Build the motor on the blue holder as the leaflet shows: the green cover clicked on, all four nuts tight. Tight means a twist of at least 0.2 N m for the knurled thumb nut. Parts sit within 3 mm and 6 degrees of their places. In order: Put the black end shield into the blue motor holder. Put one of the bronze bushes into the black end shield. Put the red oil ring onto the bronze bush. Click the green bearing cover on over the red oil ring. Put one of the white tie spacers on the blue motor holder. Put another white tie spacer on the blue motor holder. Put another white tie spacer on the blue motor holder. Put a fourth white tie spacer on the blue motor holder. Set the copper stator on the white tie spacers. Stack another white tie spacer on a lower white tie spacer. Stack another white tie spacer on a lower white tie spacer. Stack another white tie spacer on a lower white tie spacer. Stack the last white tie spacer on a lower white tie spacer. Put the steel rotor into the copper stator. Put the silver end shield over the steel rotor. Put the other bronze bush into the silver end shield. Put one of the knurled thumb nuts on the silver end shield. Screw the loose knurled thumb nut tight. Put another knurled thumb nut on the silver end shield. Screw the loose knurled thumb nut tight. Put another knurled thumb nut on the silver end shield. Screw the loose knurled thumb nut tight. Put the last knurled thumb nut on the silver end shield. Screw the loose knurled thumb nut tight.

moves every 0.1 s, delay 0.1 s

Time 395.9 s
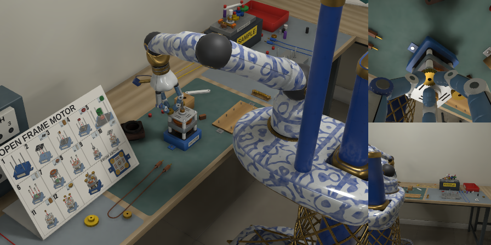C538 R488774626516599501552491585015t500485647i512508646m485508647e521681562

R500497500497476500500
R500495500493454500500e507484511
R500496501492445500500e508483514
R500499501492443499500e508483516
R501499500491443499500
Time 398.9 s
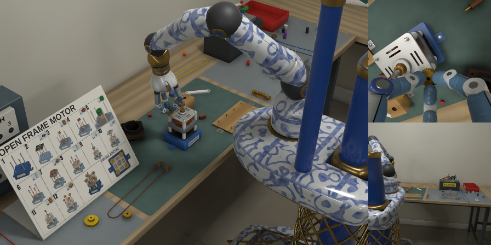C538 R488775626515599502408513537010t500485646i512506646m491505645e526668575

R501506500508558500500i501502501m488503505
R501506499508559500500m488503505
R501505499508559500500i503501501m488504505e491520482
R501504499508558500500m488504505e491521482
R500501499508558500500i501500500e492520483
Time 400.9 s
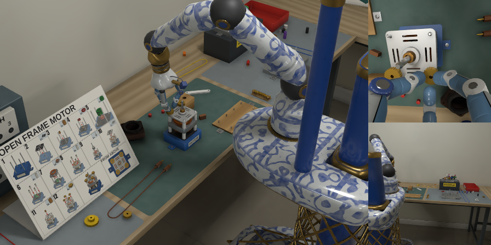C538 R488773626516599502416514447013t500485647i512507647m487507646e531662586

R501500500492444499500
R500500500492443499500
R500503501491442499500
R500505501492451500500
R500507500499492500500e497503500
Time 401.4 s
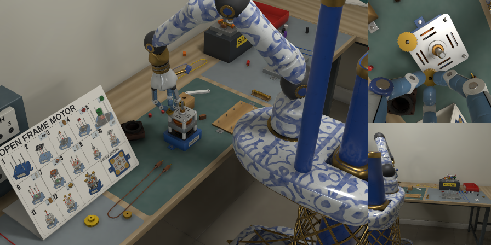C538 R488774626516599502507501400013t500485647i512507647m487507646e534659595

R500507499506535500500e492507487
R501507499508554501500e491508483
R502506501509559501500m497500503
R502505502509560500500m495500504
R502505501509559500500m494500504
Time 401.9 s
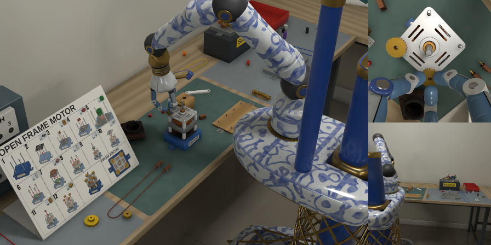C538 R488775625514599502442510419011t500485647i513507647m492507644e531662587

R502505501509559500500i500501499m493500504e490512480
R501505500508558500500m491500505e489514479
R501505500508558500500m490500505e489514480
R502505500509559500500i499501500m489501506e490514480
R502505500509559499500m488501506e490516480
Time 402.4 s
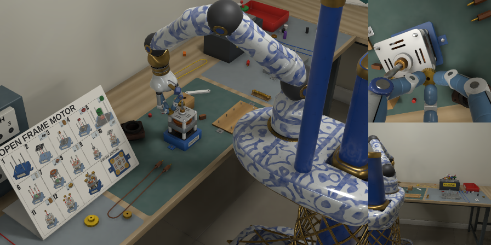C538 R488775626515599502402514516010t500485646i513507646m492506644e527667576

R501505500508558500500m487502506e490517481
R501505499508558500500i500499501m486502506e490518481
R502505499508559500500e491518482
R501505499508559500500m486503506e491519483
R501504499508559500500e492520483
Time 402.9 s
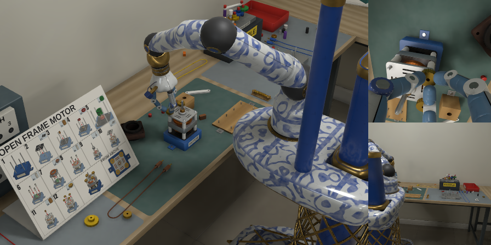C538 R488775626515599502470503595012t500485646i512507647m489506646e523676567

R501501499509558501500e493519483
R501498499508554501500m488504505
R500498500505535501500m495502501
Rm506500497
R500499500500502500500m509498496
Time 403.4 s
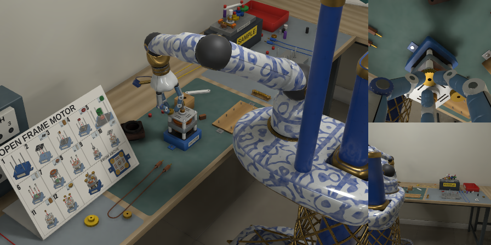C538 R488774626515599502550490586019t500485646i513507647m478509651e521682561

hold
R500499500500496500500
R500497500497476500500m502500499e503493504
R500495500493455500500
R501496501491444499500m501500500
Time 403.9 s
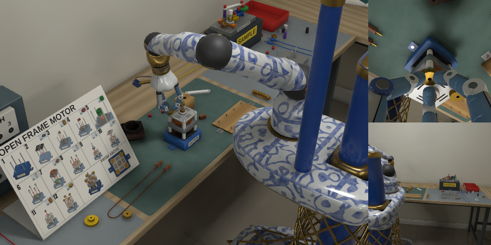C538 R488774626515599502529493596013t500485647i513507647m487507647e522678563

R500498501492443499500e508482516
R500500500492443500500
R501500500491443499500e507485516
R500499500491443499500
R499499500491443499500
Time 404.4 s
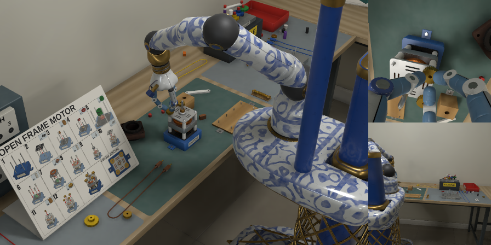C538 R488773626516599502429510569013t500485647i513507647m487507647e526669573

R501499500492444499500e507488518
R501500501491443500500
R500500500491443500500e506490517
R500499501492444499500
R500500500492444499500
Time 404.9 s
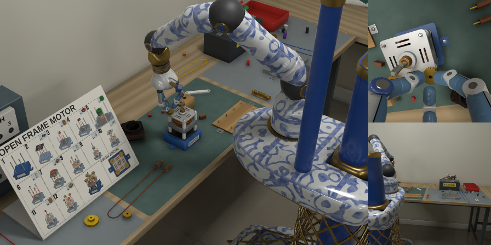C538 R488773626515599502404515478013t500485647i513507647m487507647e530664581

R501500500491443499500
R501499501491443499500e506494516
R500500500491443499500
R500503500491443499500
R500505501493451500500
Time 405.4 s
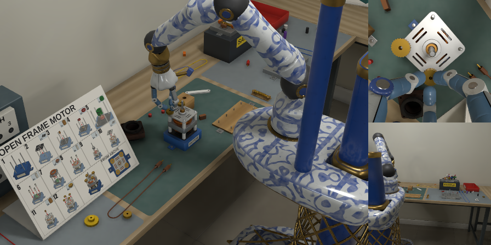C538 R488773626516599502487504401013t500485647i512507647m487507647e533660593

R500507500499492501500e498503500
R500507499505534501500e492507488
R501507500508554500500e491508483
R502506501509558500500m496501502e491508483
R502505501509560500500i500500499m495501503e491509482
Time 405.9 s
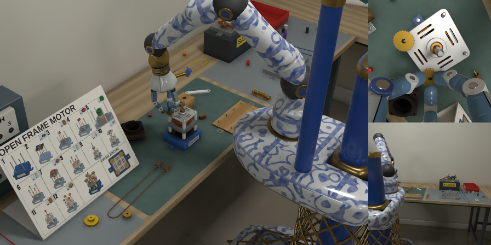C538 R488775626515599502461507408011t500485647i513507647m492507644e531662588

R502505500509560500500m494501504e491510481
R501505500509559500500m493500504e491512481
R501505500508558500500m491500505e490513481
R501505501508558500500i499502500m490501506e490513481
R501505501509559500500m489501506e490514481
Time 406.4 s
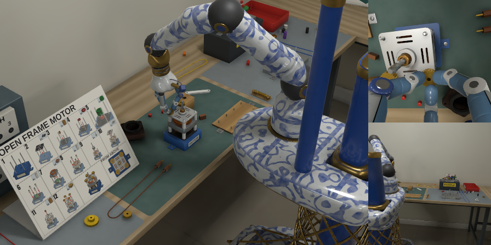C538 R488775626515599502403515483010t500485646i513506646m492507644e528665580

R501505500509559500500i499503500m488501506e491516480
R501505499508559500500i499503501m487502507e490517480
R501505499508559500500m486503507e490518481
R502505499508559500500i500499500m486503506e491519482
R501505499508559500500m486503506e491521482
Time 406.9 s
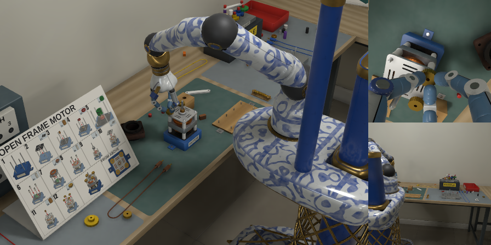C538 R488775626515599502450506587011t500485646i512509647m490506646e523674568

R501505499508558500500m486503506e491521483
R501505499508558500500m486503505e492521484
R501505499508555501500m486504505e493520486
R500505499505535501500
hold
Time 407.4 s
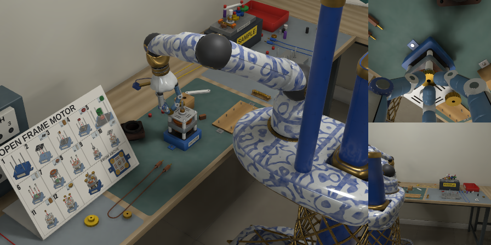C538 R488775626516599502547490588012t500485646i512508646m488506646e520683561

R501505499500503500500m487504505
Rt500501500m487504505
R501504499
R501501499
R501498499499497501500
R501495500496477500500m495502501
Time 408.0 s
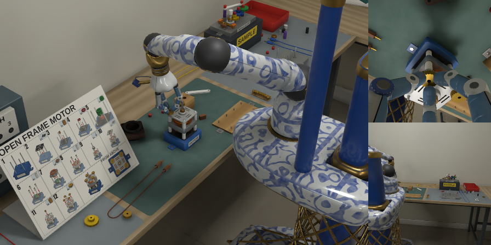C538 R488775626516599502550490586018t500486646i512508646m479509650e520683561

R500493501494455500500m508498497e507482510
R500495501492445500500t500499500m510499496e508481512
R501497500491443500500m508499497e508481515
R500499501491443500500
R500500501492443499500
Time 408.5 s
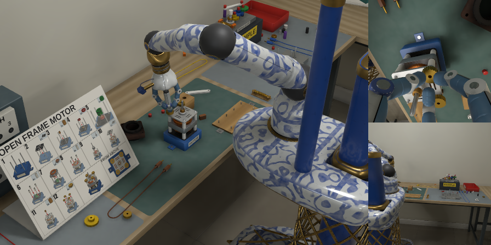C538 R488773626515599502475502597014t500485646i512508646m486507647e524675566

R500499500492443499500
R500499500491443500500e507486517
R500499501491443500500
R500500500492443499500
R500500500492444499500
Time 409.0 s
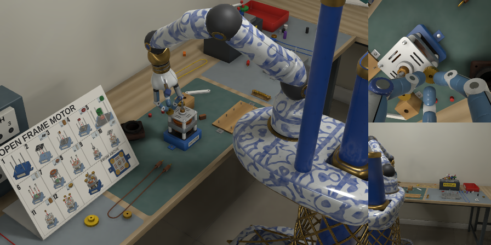C538 R488773626515599502403514522013t500485646i512508646m487507647e528666577

R500500500491443499500e506492517
R500499501491443499500
R501499500491443499500
R501500500492444500500e506494516
R500501500491443500500
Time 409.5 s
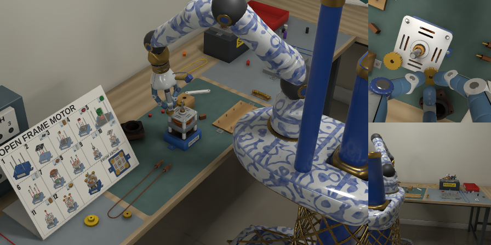C538 R488773626516599502437511423013t500485646i512508646m487507647e532661587

R500502500491444499500
R500505501493451499500
R500507500499491500500e496503500
R500508499505534501500e492506488
R501507500508554501500e491508483
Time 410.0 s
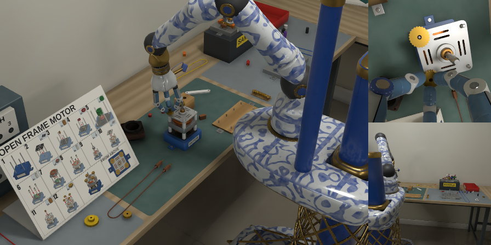C538 R488775626515599502502501400012t500485646i512507646m489507646e532661591

R501504501509558500500m498500501
R501503501509559500500i499500500
R501503501509559500500t500502499i497499499m501498500
R501503501509559500500t500505498i493497497m505495498e491511479
R500503501509558500500m505495497
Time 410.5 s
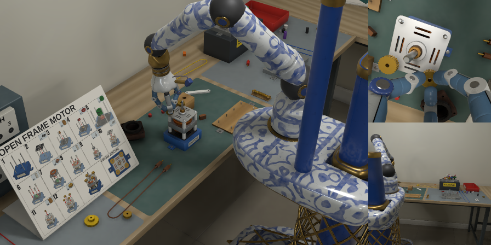C538 R488775626515599501413514453012t500486646i513506646m489509646e529665582

R500503501509558501500
R501503501509559501500t500496502i499504502m498499501e492514479
R501503500509558500500
R501504500509559500500t500494503i499505502
R501504500509559500500i500506502m498499501e491517480
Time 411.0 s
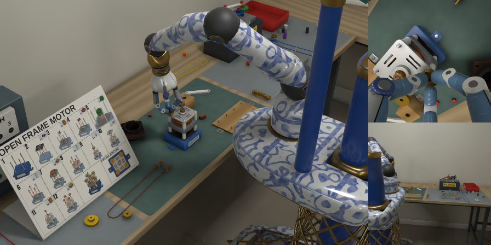C538 R488775626515599501419512557010t500488645i513505646m488508646e525671572

R500504499509558500500t500494503i499504501e491520479
R500503500509558500500t500497501e492520481
R501503500509558501500i498505500
R501502500509558501500t500501500
R499501499508555500500i498501499m499497500e493520485
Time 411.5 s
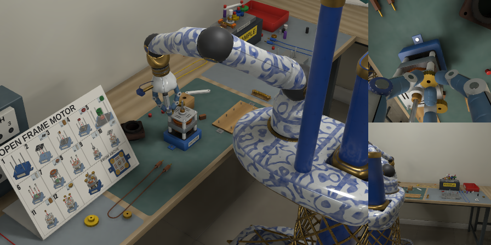C538 R488776626515599502512496599017t500482648i513510648m488509647e521680563

R499502500505535500500t500503499i498499499
R499502500502513500500t500504499i498498499m499496500
Rt500504498i498497499
Rt500505498m499495500
Ri497497499
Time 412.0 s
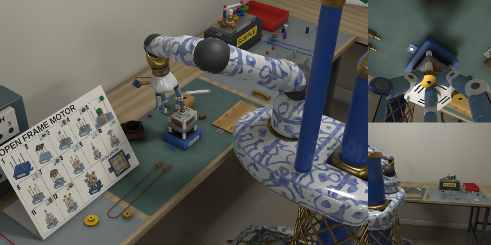C538 R488776626516599502551490585017t500482648i513510647m487509647e520684561

R500501499t500506498i497497499m499494500
R500498499t500506497i497496498m500494499
R500494499500495501500t500507497m500494499
R500493500496474501500i497496498
R501493500493454500500t500501500i500499500m501502500e507482511
R500495501492445499500t500497501i501501501m501504500e507482513
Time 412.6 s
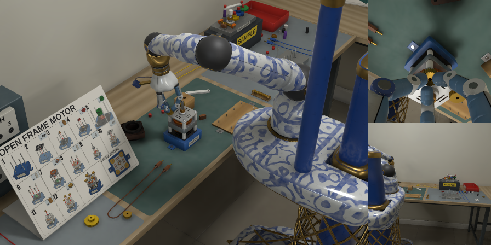C538 R488774626515599502526494596009t500489645i511506646m486503646e522679563

R500498500492443499500i502501501e507482515
R500499501491443500500
R500500500491443500500t500499501
R500500500492444499500e507486516
R500499500492443499500
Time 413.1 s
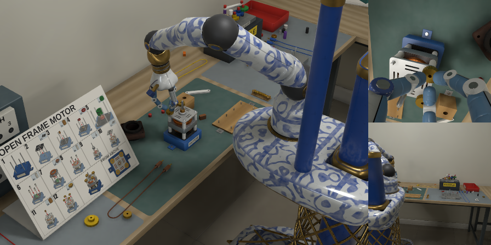C538 R488773626515599502435509576012t500486646i512507647m487507646e526671571

R500499500491443499500e507488517
R501500501491444499500
R500500501491443500500
R500499500491443500500e507490517
R500499500492444499500
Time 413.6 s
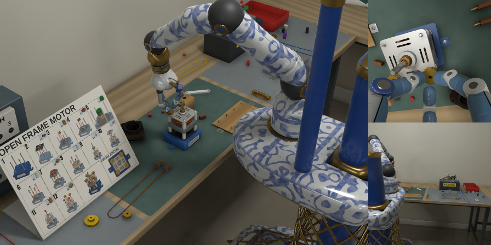C538 R488773626515599502407515465013t500486647i512507647m487507646e530663582

R500500500492443499500
R500500501491443499500
R501500501491443499500e506495515
R501503500491444499500
R501506500493454500500
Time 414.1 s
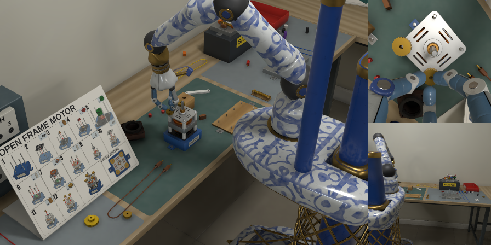C538 R488773626516599502488504401013t500486647i512507647m487507646e533660592

R500507501500496501500
R500507500506537501500e492506488
R500507499508555500500e490509482
R501506501508559500500m496499503e490509481
R502504502509559500500e491510481
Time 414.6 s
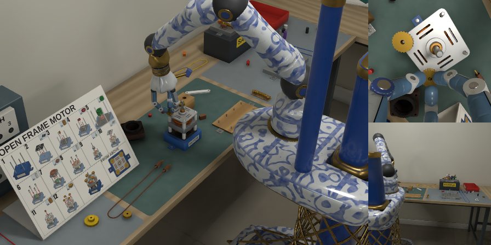C538 R487775625515599502459508409010t500486647i513507647m493508643e531662587

R502504501509559500500m492499505e491510481
R501504501509559500500i499502500m490499505e491511481
R500504501509558500500m488500506e491513481
R500504501509559500500m485501507e491514481
R500503501509560500500m482501508e491515481
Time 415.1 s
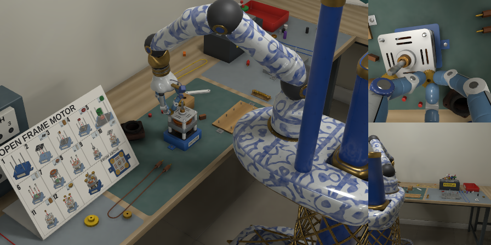C538 R488776625515599502401515496008t500486647i513507647m496505642e527667577

R500503502509559500500m480503508
R501503502509559500500m479505509e490517480
R501504501509558500500m479507509
R501504502509558500500m478508509
R501504501509559500500m477509509e492521482
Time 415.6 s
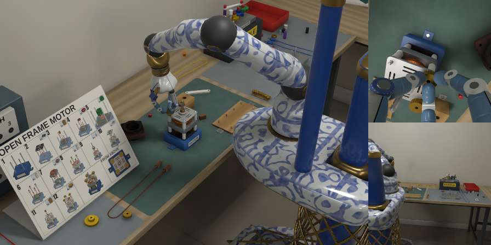C538 R488775625515599502451506587008t500486647i513508647m493502644e523675568

R501504501509559500500m476510509e492522481
R502504500509559501500i500499500m476511508e492522483
R502504500508553501500m477511507e493520486
R502505500505533500500t500500499
Rm480509506
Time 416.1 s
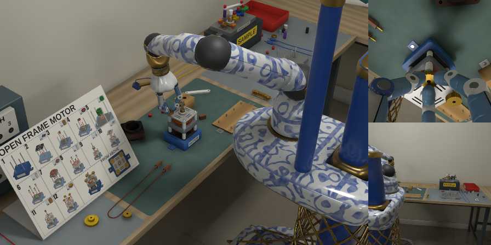C538 R488775626516599502548491587017t500486647i513507647m481509649e520685560

R501502500m500502500
Rm507499498
Rt500499501m510497497
Rm511498497
Rm510498497
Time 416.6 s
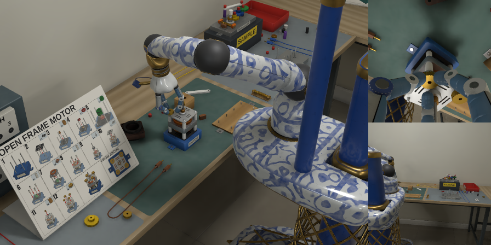C538 R488776626516599502551490585020t500485646i513507647m478510650e520685560

Rm508498498
R500501500t500500501
R500497500500501500500m503498498
R500494500499492500500t500500501m503498498
R500493500495470500500i499500500m502499499
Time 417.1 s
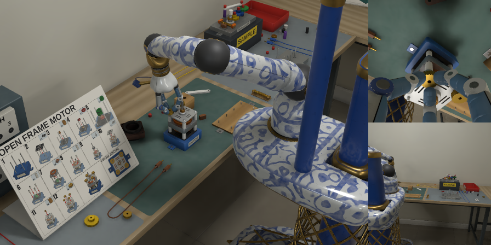C538 R488775626516599502550490586014t500485647i513507647m487508647e520683560

R501494500492451500500e507481512
R500496501492444500500m500500501
R500499500492443499500
R500499500492443499500e507483516
R500499500491443500500
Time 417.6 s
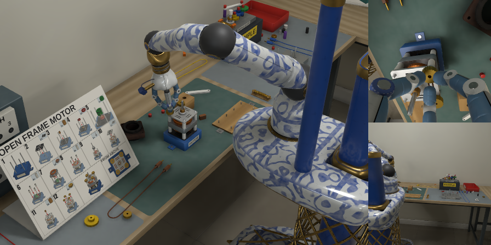C538 R488773626516599502459505591013t500485647i512507647m488507647e524673568

R500500500491443499500
R501500501492443499500e507487517
R500499500492443500500
R501499500491444499500
R500500501491444499500e506491517
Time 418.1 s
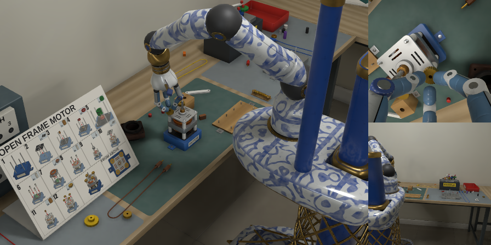C538 R488773626515599502401515504013t500485647i512507647m488507647e529665579

R500500501491443499500
R500499500492443499500
R501499500491443500500e507492516
R501500500491443499500
R500501500492444499500
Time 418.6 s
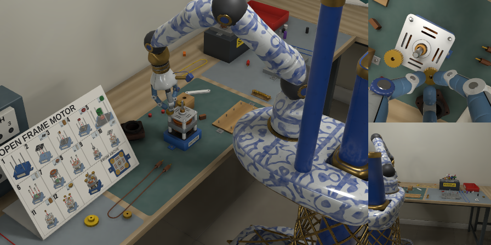C538 R488773626515599502452509413013t500485647i512507647m488507647e532661588

R500503501492444499500
R500506501494461500500
R500507500500505501500e495504497
R501507499506542500500t500500499m499500500
R501507500509556500500
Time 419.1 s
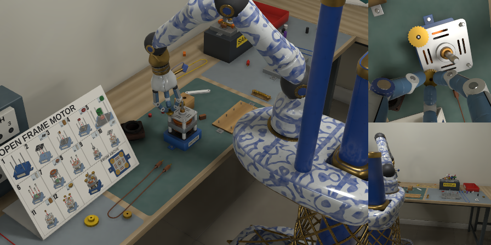C538 R488775626515599502496502400011t500485647i512507647m490507645e532661590

R501506501509559500500m496500502
R502505501509560500500m493500504e491510480
R502504501509559500500m492500504e491512479
R501504501509559500500m490500505e491512480
R501504502509558500500i500501500m488500506e491513481
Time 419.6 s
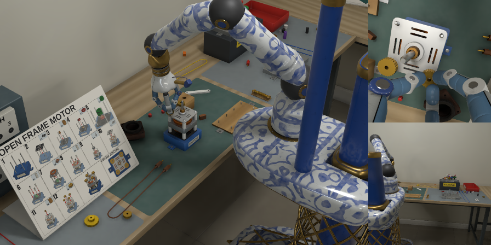C538 R488775625515599502410514458009t500485646i513506647m495508643e528665580

R500504502509559500500i500501500m485501507e490514480
R500503501509559500500i499502500m483501508e491515480
R500503502509558500500m481502508
R501503501509558501500m480504508e491517481
R501504501509559500500m479506508
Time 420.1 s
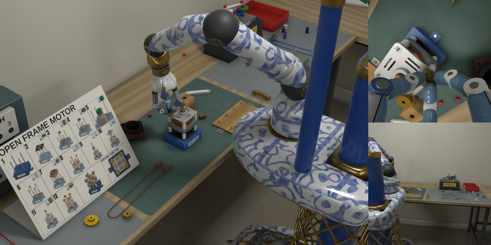C538 R488775625515599501422511562008t500485646i513508647m494503643e524672570

R501504501509559500500m478507508
R501504501509559500500m478508508e492521482
R502504501509559500500m478509509e491523482
R502504500509558501500i500499500m479509508e492522484
R502504500507550501500m480509508e494518487
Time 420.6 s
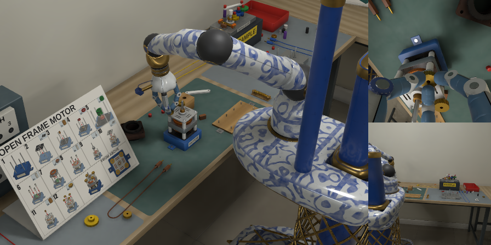C538 R488775626516599502508497600012t500485646i513508647m489504645e521680563

R502504499503527500500t500500501m480509507
R501505499501509500500m480508507
hold
Rm480507506
R501503499m479507506
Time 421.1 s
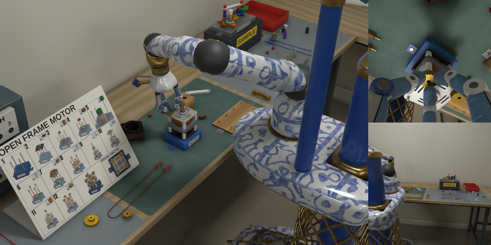C538 R488775626516599502551490585013t500485647i513507647m488507647e519685560

R502500499t500501500
R501496500499492500500m491503503
R501493500496469500500t500500499m510497497
R500493501493451500500m514496496e508480511
R500495502491444500500m513499496e507480515
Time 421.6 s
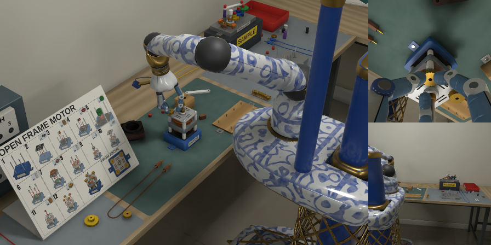C538 R488774625516599502522494597019t500486646i513507647m478506650e522679562

R500498501491443500500m508500497e507481516
R500499500491442500500
R500499500492443499500
R500500501492444499500e507486517
R500500501491443499500
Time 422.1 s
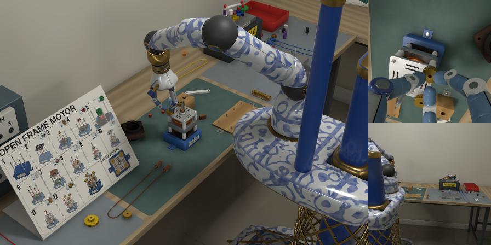C538 R488773626516599502424510565013t500486646i513507647m488508646e526670572

R500499500491443499500
R500499500491443500500e508488517
R501500500491444500500
R500500500492443499500
R500499501492443499500e506492516
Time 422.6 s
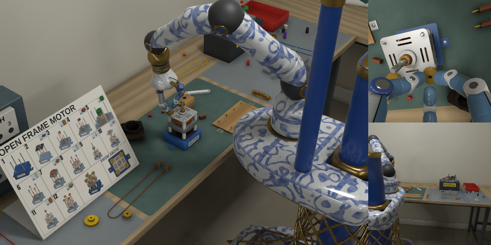C538 R488773626515599502409515461013t500486646i513507647m488508646e530663582

R500499500491444499500
R500500500491444499500
R501501501491443499500e505495515
R501503500491444500500
R500506500494461500500
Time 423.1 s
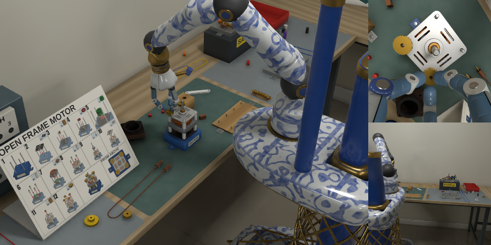C538 R488773626516599502493503400013t500486646i513507647m488508646e533660591

R500507500501506500500
R500507500507542501500
R501505500509556501500m499499501e491508481
R501503501509558500500e491509479
R500503501509559500500t500500501
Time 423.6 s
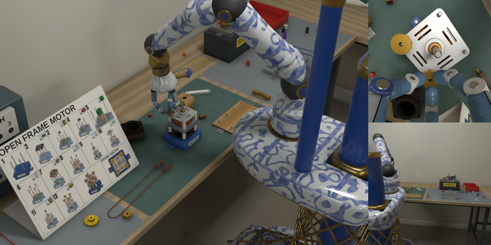C538 R488776625515599502465507407013t500486646i513506647m490510646e531662588

R500503501509559501500i499501500
R500503501509559501500i497503500m497496501e492511480
R500503501509559500500i497504500m498495500
R501502500509558500500i496504500e491514480
R500502500509558501500m500496499
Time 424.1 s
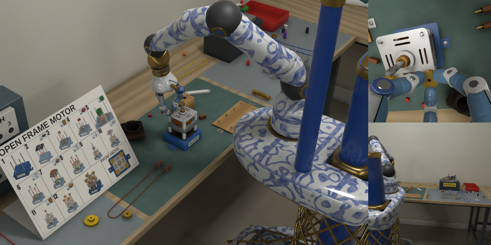C538 R488776626516599502401516502015t500486647i515504647m485507648e526668576

R500502500509558501500m501496499e492515480
R500502501509558501500t500500499i495506499
R500502500509558501500i495504499m503498499e492518481
R500502500509558501500
R500502500509558501500i495500498e492520483
